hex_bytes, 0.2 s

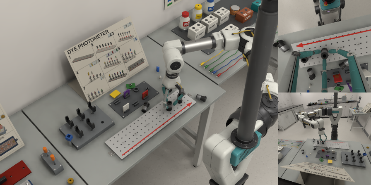R 143 1350 1131, 0 100 0, -100 0 0, 33, tips 0 -23 199, 20 12 200, -21 11 199. Base. Camera 1406, 0 75 67, 100 0 0

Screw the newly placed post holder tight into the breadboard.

8068018017FF805819DCD8008378097D37E68008297E6802800800800
